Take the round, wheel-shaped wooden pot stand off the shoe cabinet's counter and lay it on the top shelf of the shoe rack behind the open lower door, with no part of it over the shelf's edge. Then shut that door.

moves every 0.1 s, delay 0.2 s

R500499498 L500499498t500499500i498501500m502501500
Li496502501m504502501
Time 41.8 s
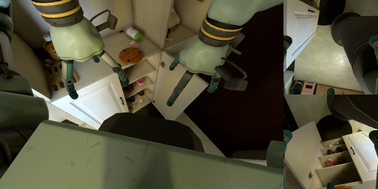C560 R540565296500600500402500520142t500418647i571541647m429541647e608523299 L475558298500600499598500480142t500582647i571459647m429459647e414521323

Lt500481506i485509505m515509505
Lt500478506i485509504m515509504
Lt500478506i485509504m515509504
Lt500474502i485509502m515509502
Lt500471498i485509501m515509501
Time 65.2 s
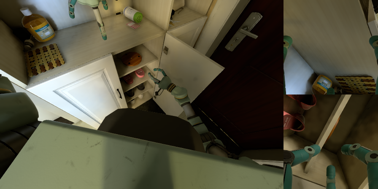C560 R525633369431500572500400500044t500470646i526515646m474515646e583632258 L458550369475589538549546426142t500582647i571459647m429459647e410504313

hold
hold
R500499500
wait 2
R501498499
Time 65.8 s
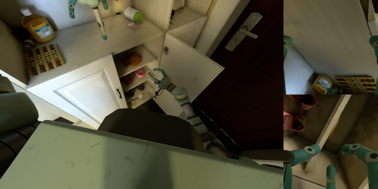C560 R525633370431500572500400500044t500470646i526515646m474515646e583632258 L458550369475589538549546426142t500582647i571459647m429459647e411504313

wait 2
R501484496497499496500t500491500i508504500m492504500e516493505
R501468492494498493500t500483500i515508500m485509500e527488507
R503452489492498490500t500476500i522512500m479512500e534483512
R503448488490497490500t500474500i524514500m476514500
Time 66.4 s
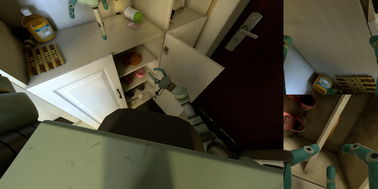C560 R525631369430503572498400502052t500465646i529517646m471517647e584631258 L458550369475589538549546425142t500582647i571459647m429459647e411504313

R503443488489497488500t500475500i525514500m475514500
R504438487488497487500t500473500i524514500m475514500
R504433486487497486500t500482501
R505431486486497485500t500492500i509506499m491505499e530443552
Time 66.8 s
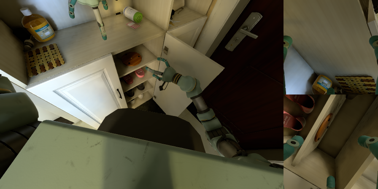C560 R526612365429521568484402513117t500434647i558533647m443533647e595625264 L458550369475589538549546426142t500582647i571459647m429459647e410504313

R505431485486497485500t500495499e528431556
R506432485486497484500e525421554
R511434487486496484500t500498499i501500500
R521437490486495483500
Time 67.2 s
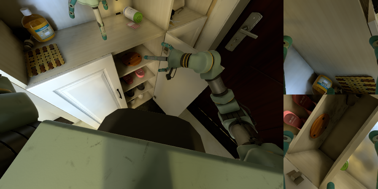C560 R528589360433544560466410528142t500419647i570541647m430541647e605607280 L458550369475589538549546426142t500582647i571459647m429459647e410504313

R534446495486495483500
R547457499486495483500
R557471504488495484500
R564483507490495486500
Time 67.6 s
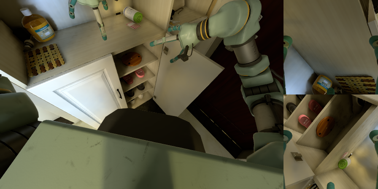C560 R536569357442566547447425541142t500418646i571541647m429541647e613577295 L458550368475589538549546426142t500582647i571459647m429459647e410504313

R566491510491496488500
R566496511492496488500
R565497512492496488500
R565497512492496488500
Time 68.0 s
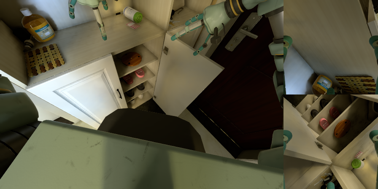C560 R559563360453581535433441546142t500418646i571541647m429541647e621557293 L458550368475589538549546426142t500582647i571459647m429459647e410504313

R565497512492497488500
R565497512493497488500
R564500512493496488500
R562506511493496488500
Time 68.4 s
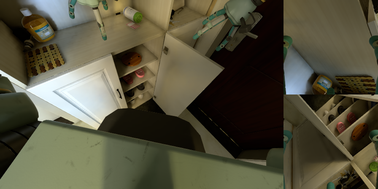C560 R583563364463590524424456548142t500418646i571541647m429541647e624544290 L458550368475589538549546426142t500582647i571459647m429459647e410504313

R553518509494497489500
R539533507496498492500
R523546504498499495500
R511553501499499497500
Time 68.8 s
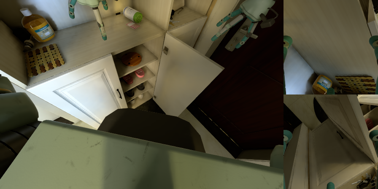C560 R605567368475596514417471548142t500418646i571541647m429541647e621534292 L458550368475589538549546426142t500582647i571459647m429459647e410504313

R501550496
R491540491
R480527484500501500500
R470513475
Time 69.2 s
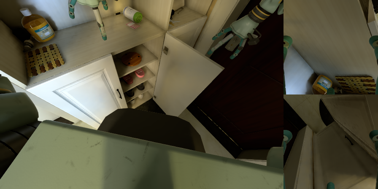C560 R609585368478597512415474547142t500418646i571541647m429541647e622542292 L458550368475589538548546425142t500582647i571459647m429459647e410504313

R461504467500502500500
R455499460500503500500
R448499457500503500500
R445498460500503500500i506502497
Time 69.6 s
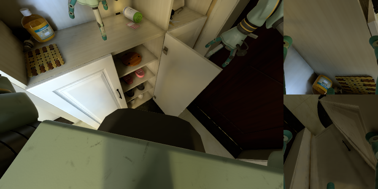C560 R598591360478597513416475549142t500418646i566539649m429541647e628550286 L458550368475589538549546425142t500582647i571459647m429459647e410504313

R441498466500503501500i503502498
R439499473499503501500
R437499479499503501500
R435499484499503500500
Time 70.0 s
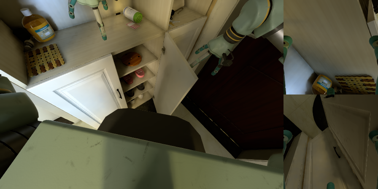C560 R579591347479597515419474552142t500418646i570541646m429541647e631555283 L458550368475589538549546426142t500582647i571459647m429459647e410504313

R434499490500503500500i501500500
R433499497500503500500
R434499504500503501500
R435499511500504501500
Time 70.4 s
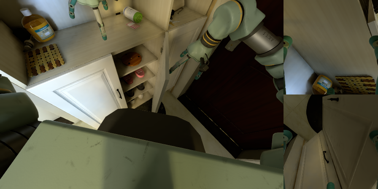C560 R553591342480597515421475556142t500418646i571541646m429541647e619557295 L458550369475589538549546426142t500582647i571459647m429459647e410504313

R438499516500504500500i501501500
R442499520500503500500
R448499522501503500500
R457499522i499500500
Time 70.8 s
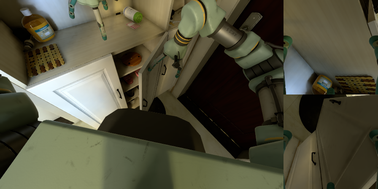C560 R530591347481597515424475560142t500418646i572541646m429541647e600557307 L458550368475589538549546426142t500582647i571459647m429459647e410504313

R466498520501503500500
R475498517
R480499514501502501500m500502500
R484499512m500503500
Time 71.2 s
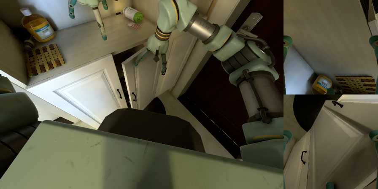C560 R517591354481597516425475562142t500418646i571541647m429539647e589555312 L458550368475589538549546426142t500582647i571459647m429459647e411504313

R487499511500502501500m500501500
R490498510
R493499507
R496499503501500500500
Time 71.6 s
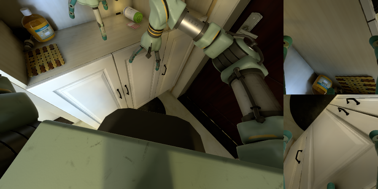C560 R511591359481597516427475563142t500418646i571541647m429541647e581555314 L458550368475589538549546426142t500582647i571459647m429459647e411504313

hold
Rm499505499
Rm499506498
Rm498507498
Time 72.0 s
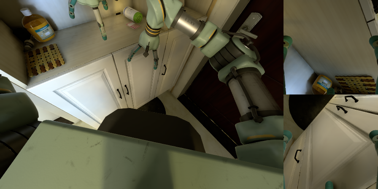C560 R510591361481597517428474564142t500418646i571541647m430536648e578554315 L458550369475589538549546426142t500582647i571459647m429459647e410504313

R503497495m498508498
R510491484m498509498
R519485472m498509497
R527480462m499503499
R528479460m500498500
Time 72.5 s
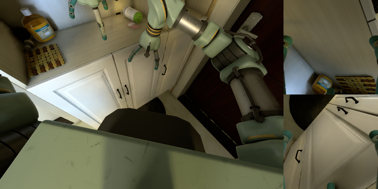C560 R512590358481597517427474564142t500418646i571541647m429543646e580554314 L458550368475589538549546425142t500582647i571459647m429459647e411504313

R524482466499499500500m501496501
R516488476
R508494487
hold
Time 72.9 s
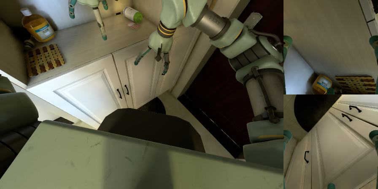C560 R520583346481597517427474563142t500418646i571541647m429542646e591552311 L458550368475589538548546426142t500582647i571459647m429459647e410504313

hold
hold
hold
hold
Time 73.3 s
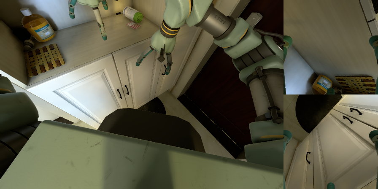C560 R521583344481597516427475563142t500418646i571541647m429541646e594551310 L458550368475589538549546425142t500582647i571459647m429459647e411504313

hold
hold
hold
hold
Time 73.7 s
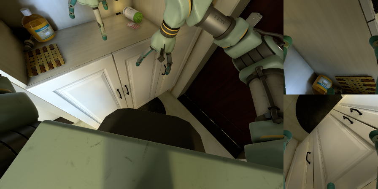C560 R521583344481597516427475563142t500418646i571541647m429541646e594551310 L458550368475589538549546426142t500582647i571459647m429459647e410504313

hold
hold
hold
hold
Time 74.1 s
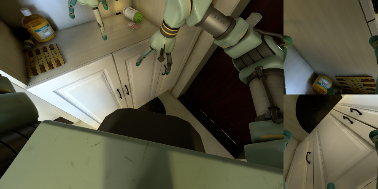C560 R521583344481597516427475563142t500418646i571541647m429541646e594551310 L458550368475589538549546426142t500582647i571459647m429459647e410504313

hold
hold
hold
hold
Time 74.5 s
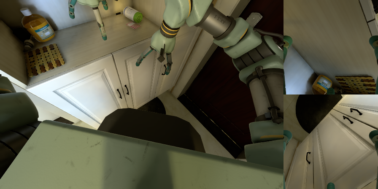C560 R521583344481597516427475563142t500418646i571541647m429541646e594551310 L458550368475589538549546426142t500582647i571459647m429459647e410504313

done
